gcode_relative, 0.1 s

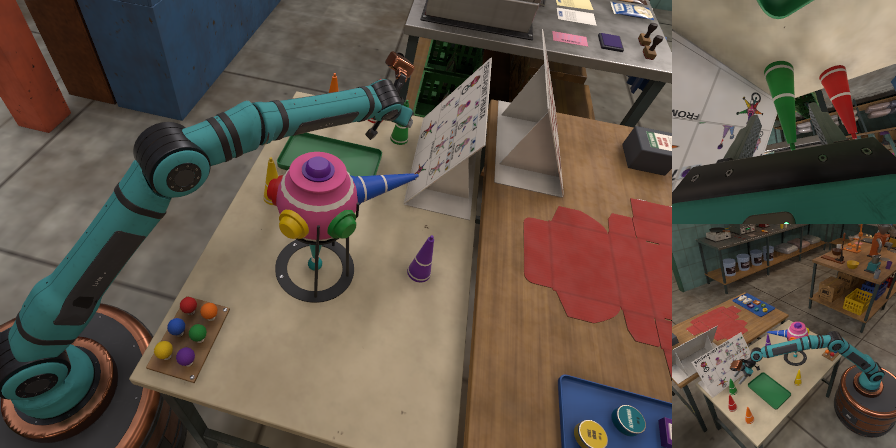R 1128 370 112, 54 46 -71, -64 76 1, 67. Base. Camera 542 -588 928, 25 59 -77, 94 -33 6

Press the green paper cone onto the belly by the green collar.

G91 G1 X8.8 Y6.5 Z-12.3
